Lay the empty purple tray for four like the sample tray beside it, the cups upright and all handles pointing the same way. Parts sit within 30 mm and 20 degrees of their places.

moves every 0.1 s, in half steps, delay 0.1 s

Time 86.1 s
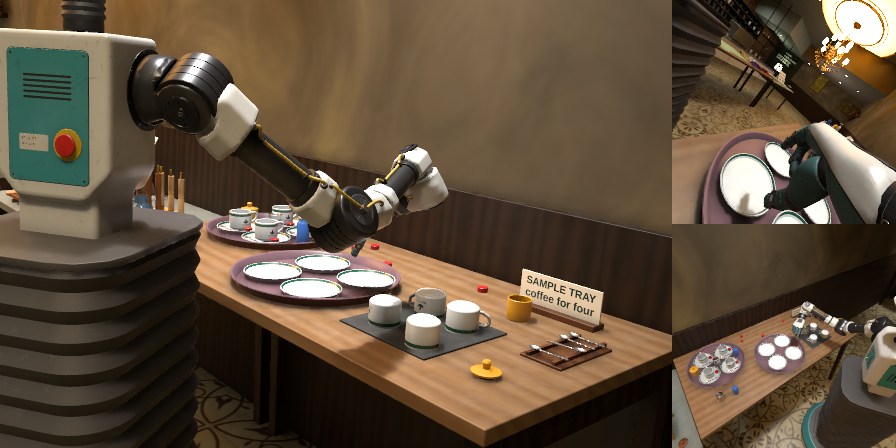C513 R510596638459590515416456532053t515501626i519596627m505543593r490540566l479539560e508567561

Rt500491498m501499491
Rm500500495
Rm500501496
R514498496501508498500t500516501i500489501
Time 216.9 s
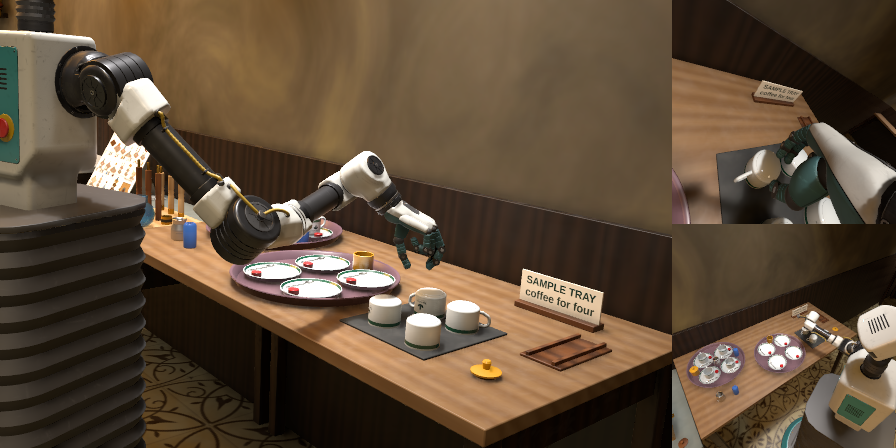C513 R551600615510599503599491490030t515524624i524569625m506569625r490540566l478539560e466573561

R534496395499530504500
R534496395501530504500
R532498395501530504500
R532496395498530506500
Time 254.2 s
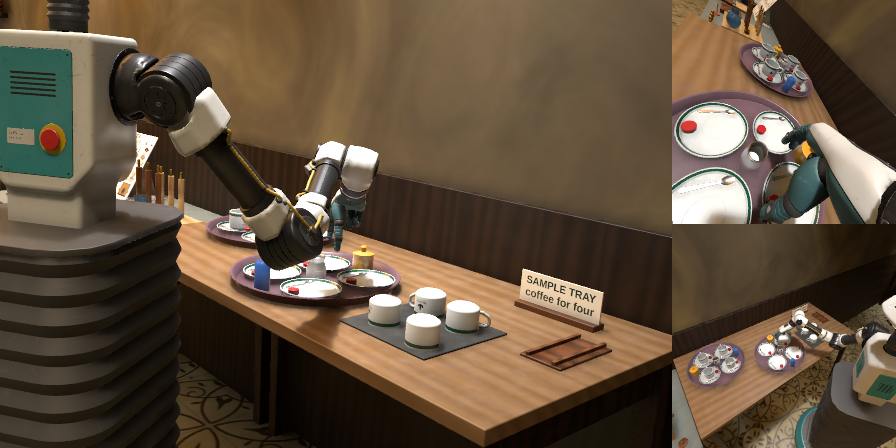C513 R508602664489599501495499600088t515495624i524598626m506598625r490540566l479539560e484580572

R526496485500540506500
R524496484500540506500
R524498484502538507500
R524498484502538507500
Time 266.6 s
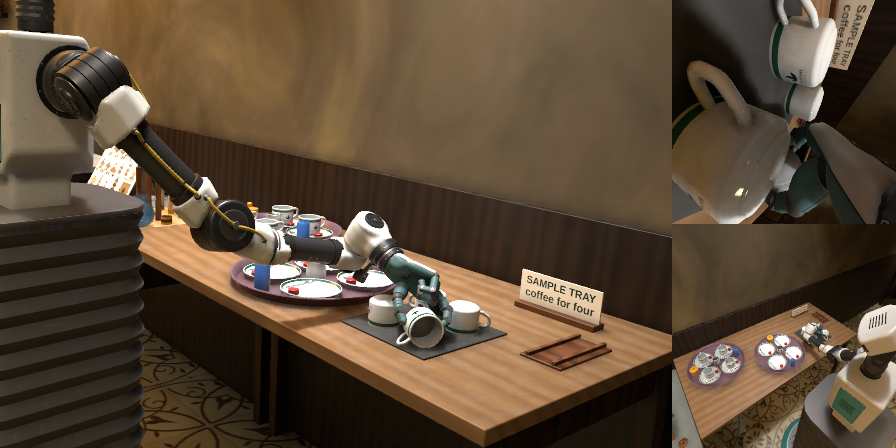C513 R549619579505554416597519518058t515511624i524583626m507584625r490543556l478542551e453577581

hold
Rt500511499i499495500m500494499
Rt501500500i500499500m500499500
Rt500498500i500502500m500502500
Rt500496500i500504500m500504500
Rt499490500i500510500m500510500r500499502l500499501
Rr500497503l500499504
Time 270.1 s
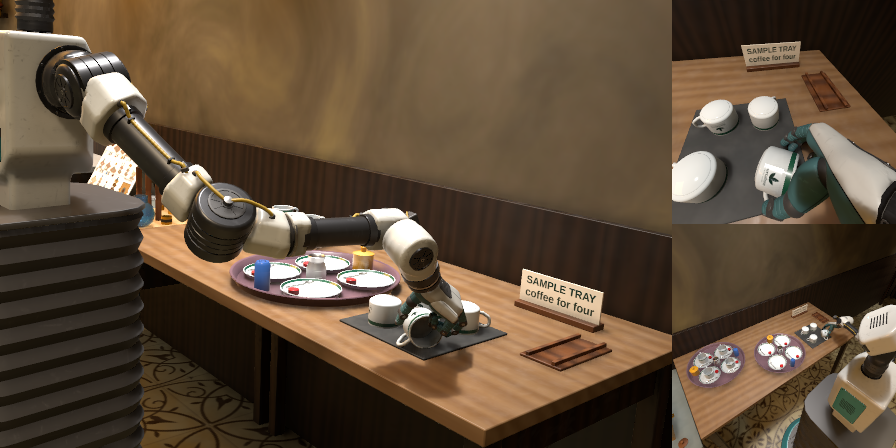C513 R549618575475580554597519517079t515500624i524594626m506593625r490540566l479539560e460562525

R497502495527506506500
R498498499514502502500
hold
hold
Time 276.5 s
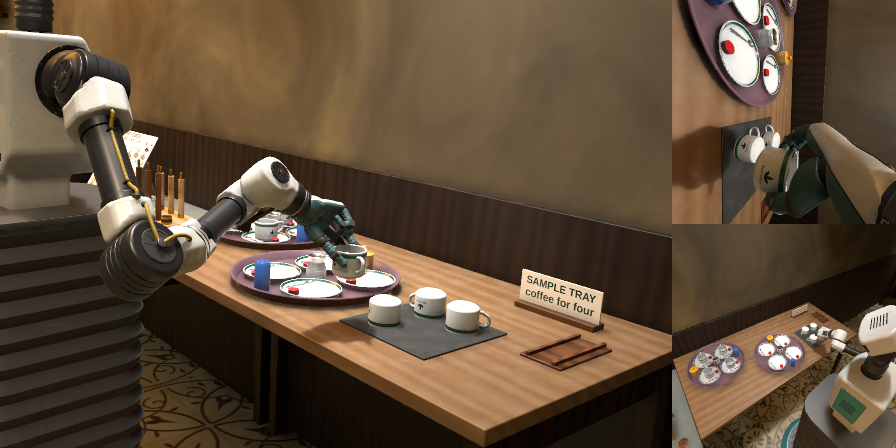C513 R512592593567571479530500596058t514510624i524583625m506583625r490543556l478542551e433576515

B505527550
B506532559
B506532559
B506527551
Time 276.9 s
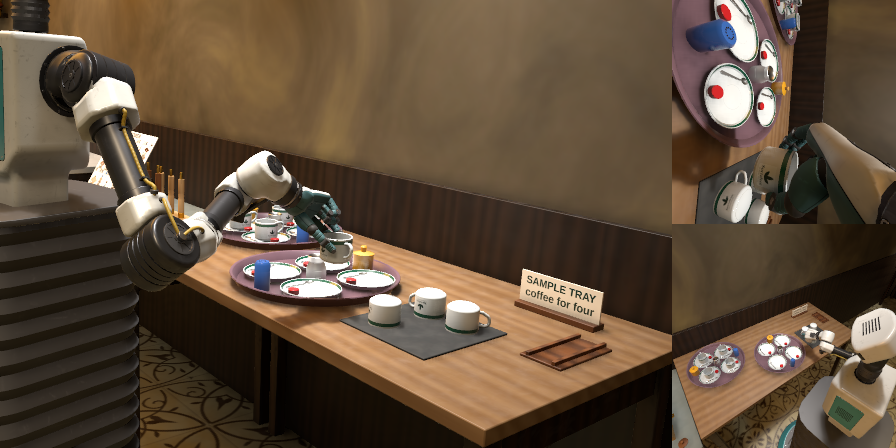C513 R504592622570571489516500599058t514510624i524583625m506583625r490543556l478542551e436577534

R501500496 B504520537
B502509518
Rt501522498
hold
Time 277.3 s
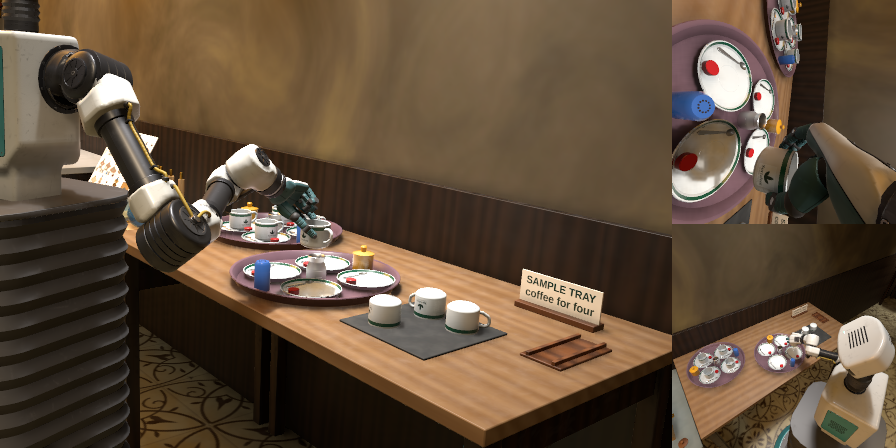C513 R494592646570571496505500600058t514510624i524583625m506583625r490543556l478542551e438575549

hold
hold
hold
hold
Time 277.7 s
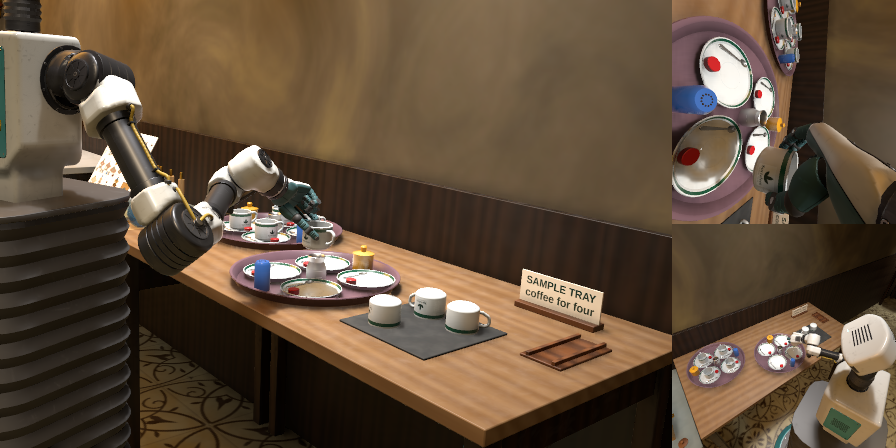C513 R495592644570571497505500600058t514510625i524583625m506583625r490543556l478542551e438576549

hold
hold
R499534502
R499568504
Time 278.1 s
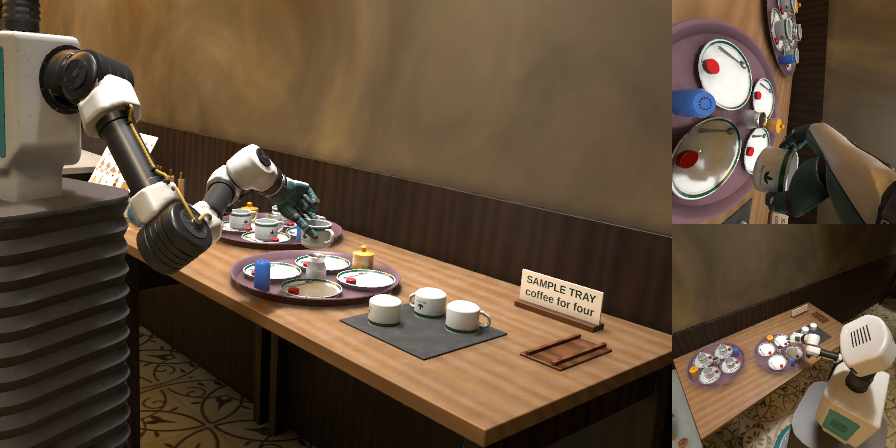C513 R494592645570571497505500600058t514510625i524583625m506583625r490543556l478542551e438576549

R497580503
R497574503
R498566501
R498556501
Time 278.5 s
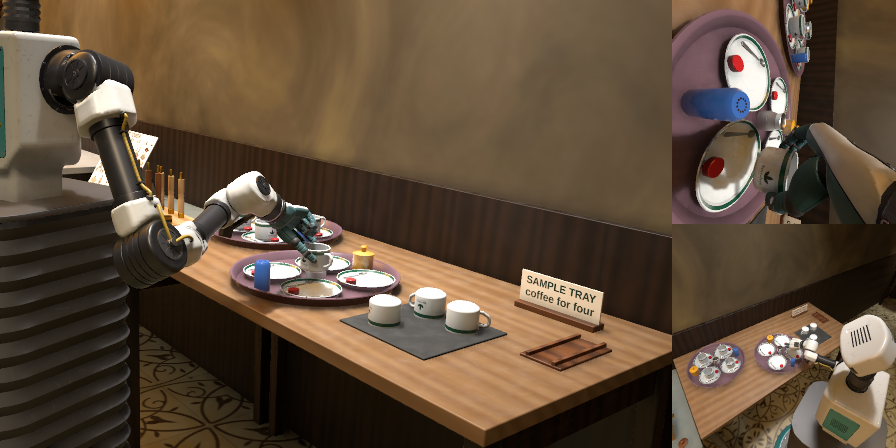C513 R495608645570571496505500600058t514510625i524583625m506583625r490543556l478542551e425585554

R498538499
R498524501
R498510501
hold
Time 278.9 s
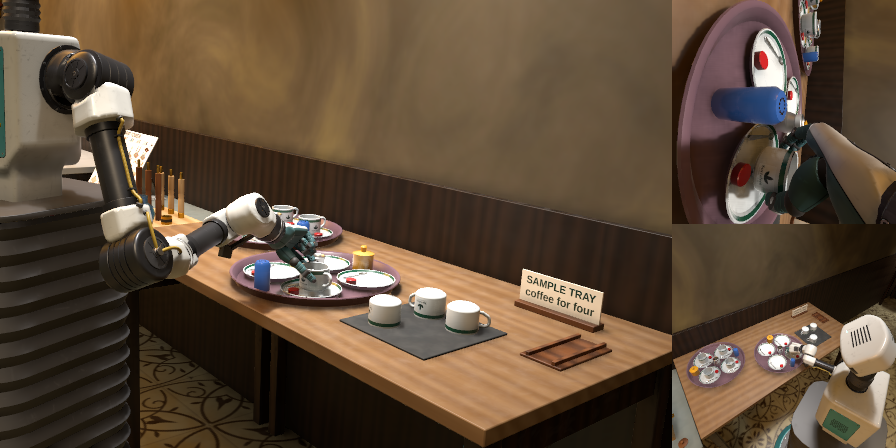C513 R494617645570571497505500600058t514510625i524583625m506583625r490543556l478542551e420588556

hold
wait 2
Rt502522497i499491500m500488498
R500496500
hold
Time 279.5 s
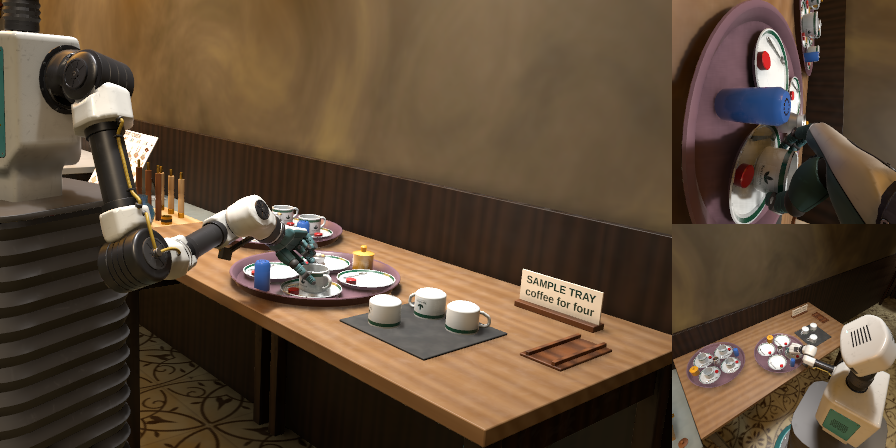C513 R494618645570571497505500600058t515510625i524583625m506583625r490543556l478542551e419588556

hold
R499496502
hold
Rt500516499i500493500m500491499
R498498501t500505500i500498500m500497500
Rt500499500i500501500m500501500
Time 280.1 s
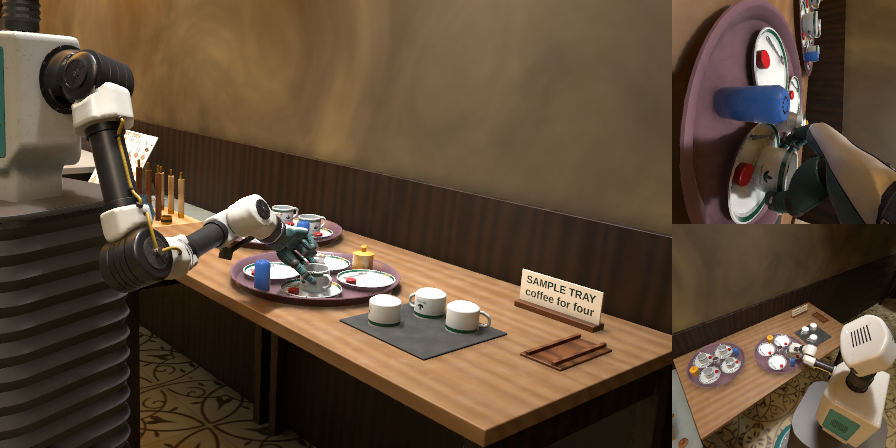C513 R495617645570571497505500600058t515510625i524584626m506583626r490543556l478542551e420588555

Rt500497500i500503500m500503500
Rt500496500i500505500m500505500
Rt500490500i500510500m500510500r500498504l500498504
Rt500493500i500507500m500508500r500499504l500499503
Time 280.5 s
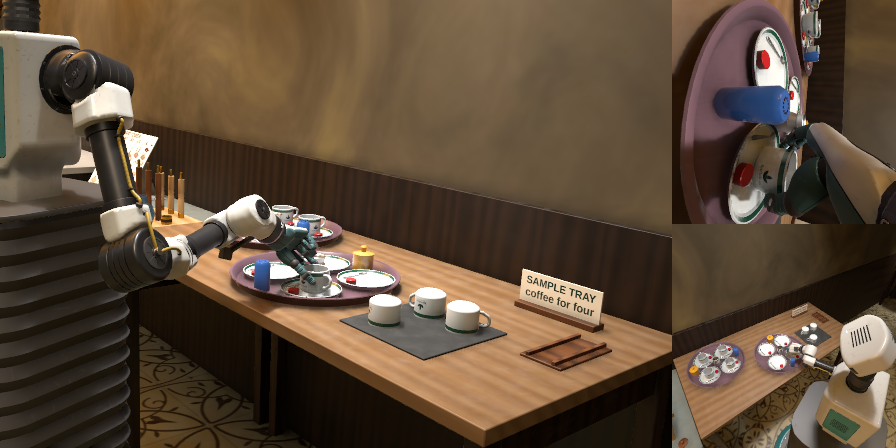C513 R495617645570571497505500600065t515507625i524587626m507586626r490543556l478542551e420588555

Ri500503500r500498507l501498506
R499494502m500500499l501500503
R498474501r500500504l500500503
R497450503t500495500i500505500m500505500r500500502l500500502
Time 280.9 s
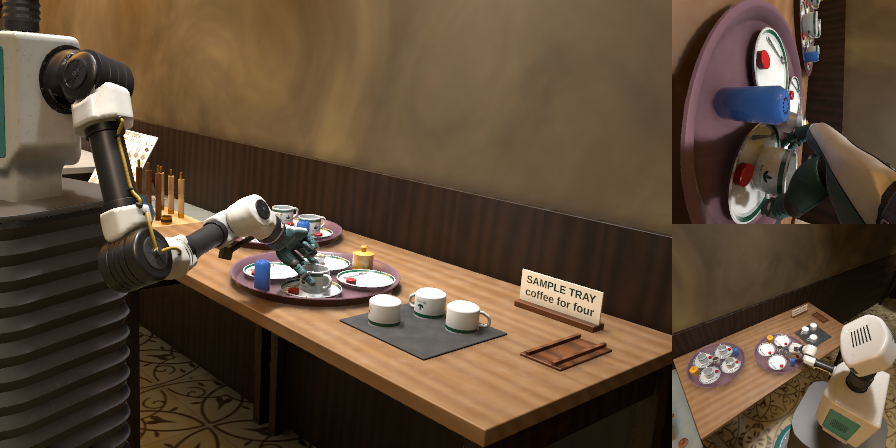C513 R495617645570571497505500600079t515500625i524593626m507594626r490540563l479540556e420588555

R504426499r500500502
R517414493501504498500r500500502
R545436476498514499500l501500501
R572470461498522499500r500500501
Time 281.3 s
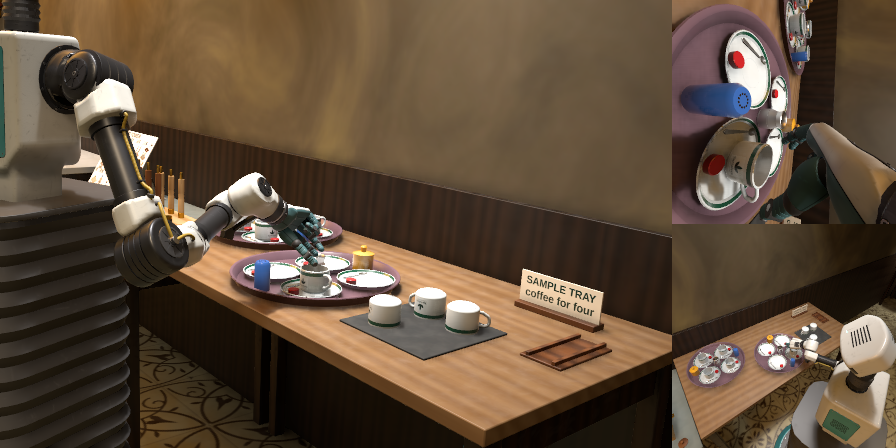C513 R496604644571571496506500600088t515495625i524598626m507598626r490540565l478540558e430582551

R590490450500528500500
R593496447500528500500
R595496447501528498500l500499501
R598496446499530498500
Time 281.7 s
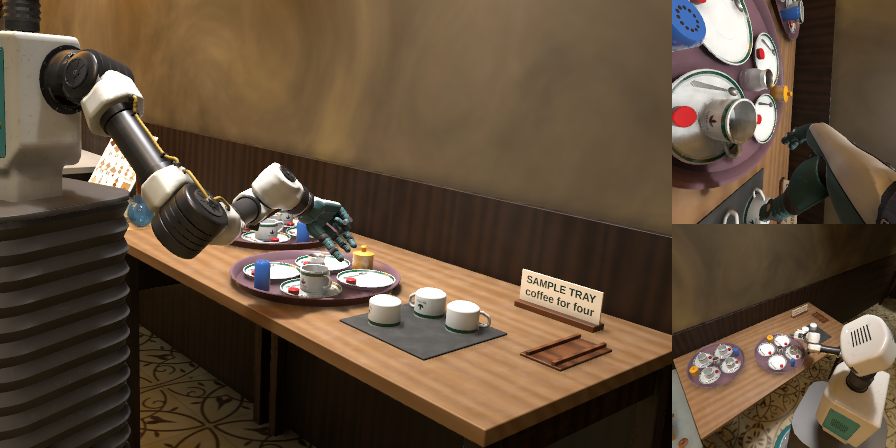C513 R514600633568571483524500597089t515495625i524598626m507599626r490540566l479540559e447565544

R598496446499530498500
R596496446500530500500
R598496444500530500500
R598496444499530498500
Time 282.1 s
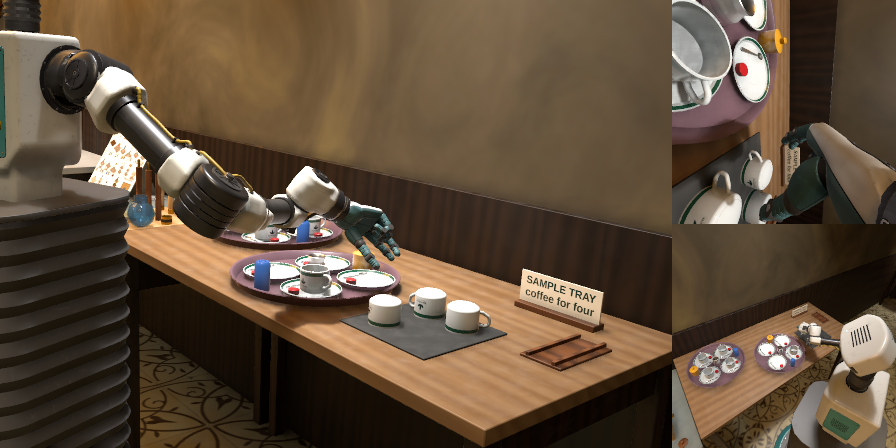C513 R538600619562571467547500588089t515495625i524598626m507599626r490540566l479539560e455558548

R595498447499528498500
R598498446498528499500
R596498446500528500500
R588504450501528498500
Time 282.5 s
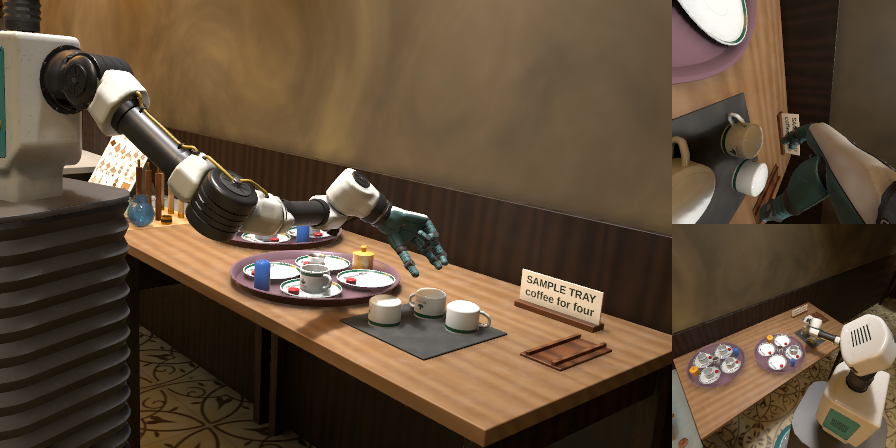C513 R556600608555571455563500578089t515495625i524598626m507599626r490540566l479539560e457562556

R563526465499520498500
R532546483498510499500
R512536495
hold
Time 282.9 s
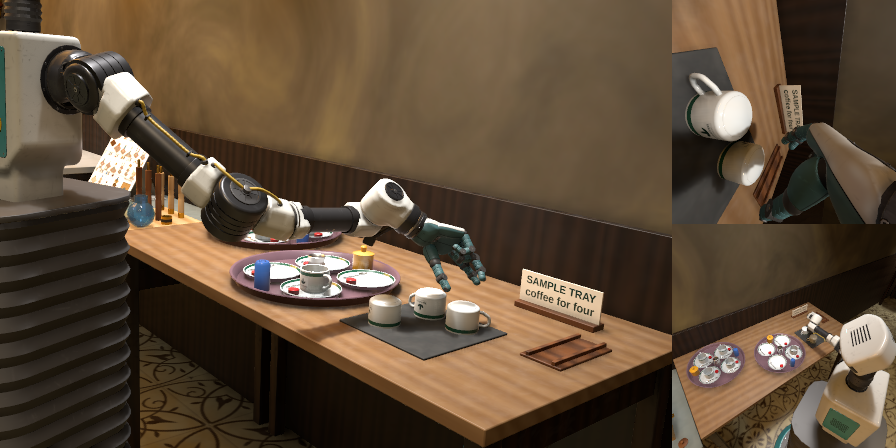C513 R571607599547571447574501567089t515495625i524598626m507599626r490540566l479539560e459567573

R495498503
hold
hold
hold
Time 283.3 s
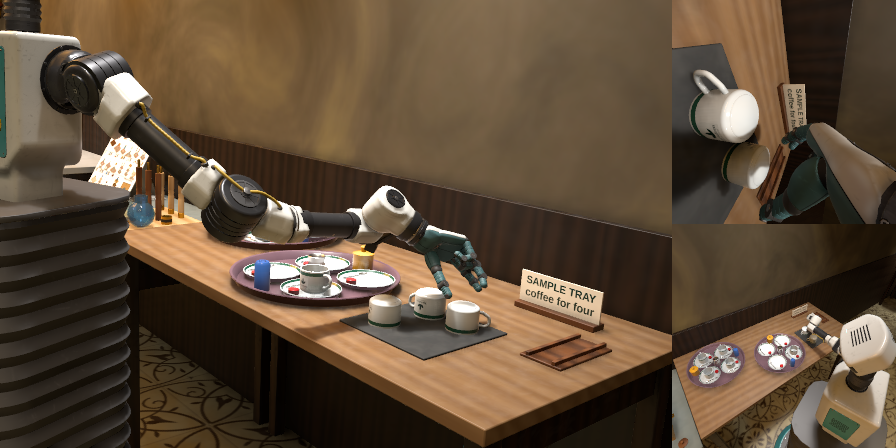C513 R571607600548570448574500568089t515495625i524598626m507599626r490540566l479539560e459567574

R496496499
R494496498
hold
hold
hold
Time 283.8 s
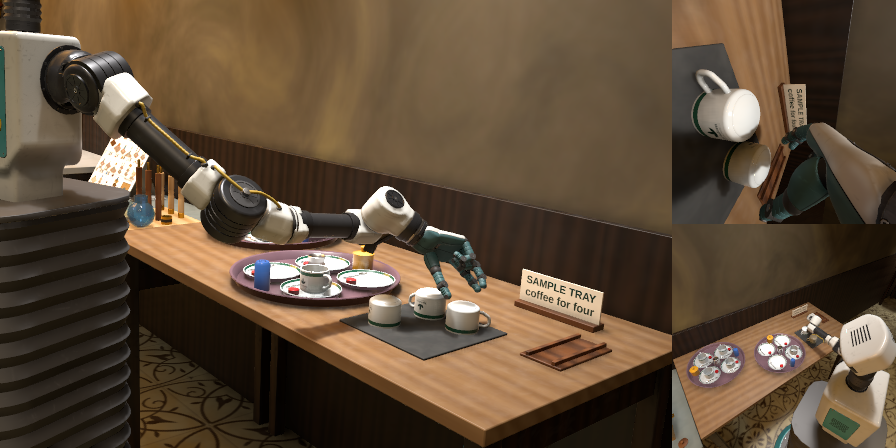C513 R571608600548570447574500568089t515495625i524598626m507599626r490540566l479539560e459567573

R498524501
R496550501
R495550503
R498530501t500505500i500495500m500495500
